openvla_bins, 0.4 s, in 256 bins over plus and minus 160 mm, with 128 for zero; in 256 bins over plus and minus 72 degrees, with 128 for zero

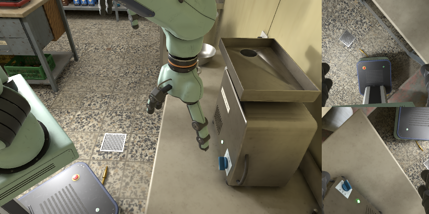R 43 42 551, -1 73 68, -68 -50 53, 152, tips 0 -92 177, 15 90 178, -15 90 178. L -151 -331 745, -1 73 68, 68 50 -53, 152, tips 0 92 177, 15 -91 178, -15 -91 178. Camera 669, 1 -73 -68

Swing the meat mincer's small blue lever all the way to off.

128 128 127 128 128 128 255 128 128 128 128 128 128 128 128 128 128 117 118 128 128 128 255 128 128 128 128 128 128 128 128 128
